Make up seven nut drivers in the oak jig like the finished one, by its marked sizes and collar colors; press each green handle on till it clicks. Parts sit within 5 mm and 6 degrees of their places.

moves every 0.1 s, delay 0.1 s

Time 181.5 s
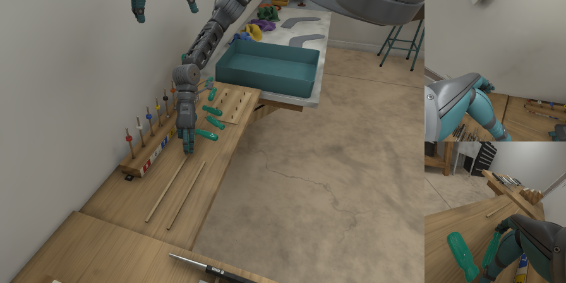C540 R480659444499600502496502400096t515488623i524606624m506607625r490540565e517575541 L476542407500600500592500539096t515512623i521394624m504394625r487393622e548512342

R499478500
R500477500
R500481500
R500487500
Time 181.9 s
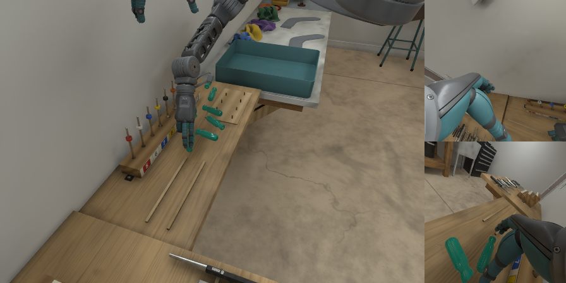C540 R480651444499600502496502400096t515488623i524606624m506607625r490540566e516573544 L476542407500600500592500539096t515512623i521394624m504394625r487393622e548512342

hold
hold
hold
hold
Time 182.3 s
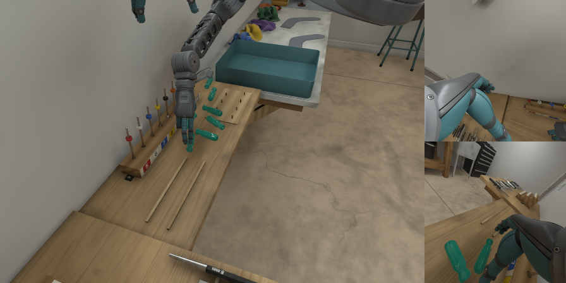C540 R479649444499600502496502400096t515488623i524606624m506607625r490540566e516572544 L476542407500600500592500539096t515512623i521394624m504394625r487393622e548512342

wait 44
R501498510500502501500
R502496522500505504500
R503497541501511509500
R504498551502516512500
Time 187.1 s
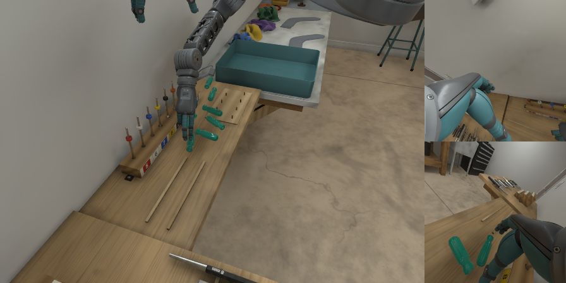C540 R480648452493600502489501401096t515488623i524606624m506607625r490540566e519570552 L476542407500600500592500539096t515512623i521394624m504394625r487393622e548512342

R504503555502518513500
R501508549502517513500
R499514535502512509500
R497515520502507505500
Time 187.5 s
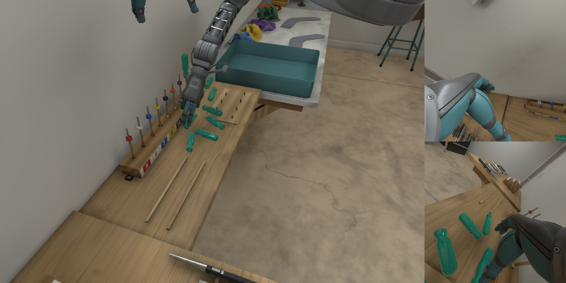C540 R480651472479597508467500406096t515488623i524606624m506607625r490540566e532566565 L476542407500600500592500539096t515512623i521394624m504394625r487393622e548512342

R496510508
R498505503501501501500
R500501500
hold
